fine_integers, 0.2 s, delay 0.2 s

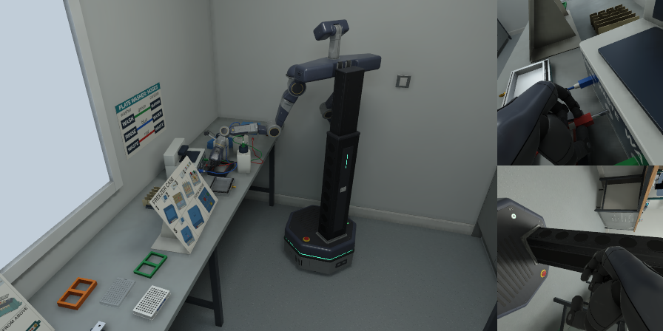R 150 -172 628, 0 71 -71, -100 -6 -6, 13, tips 17 27 106, 17 67 108, 6 43 74, -10 41 66, -22 39 60. L 219 737 837, 20 31 -93, 84 -54 0, 4, tips 19 -33 106, 19 -59 108, 6 -46 62, -10 -43 56, -22 -42 50. Base. Camera -1568 1347 1906, 78 -38 -49, -45 -89 -2
14980,-17234,62827,-18223,16705,6926,1339,1724,2702,10613,1719,6738,10769,598,4344,7430,-992,4057,6558,-2153,3932,5951,21867,73682,83720,-25647,-14043,-4862,374,1875,-3332,10631,1949,-5850,10823,611,-4563,6199,-1043,-4323,5573,-2186,-4166,5050,0,0,0

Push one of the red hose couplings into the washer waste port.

14980,-17227,62828,-18222,16705,6927,1327,1717,2704,10604,1705,6773,10805,574,4375,7472,-994,4061,6573,-2092,3968,5874,22645,74861,83818,-25283,-14572,-4785,0,1974,-4256,10121,2037,-4983,10384,613,-4565,6190,-1066,-4355,5553,-2109,-4082,5129,-14,-11,2
